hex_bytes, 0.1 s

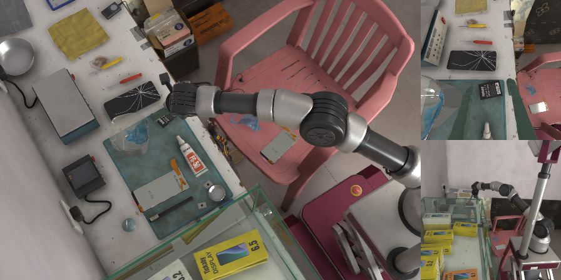R -161 1468 646, -29 90 32, 73 -1 68, 76. Camera 2442, -2 94 35, 100 2 0

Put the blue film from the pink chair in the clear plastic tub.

7F28FF78D800800800363
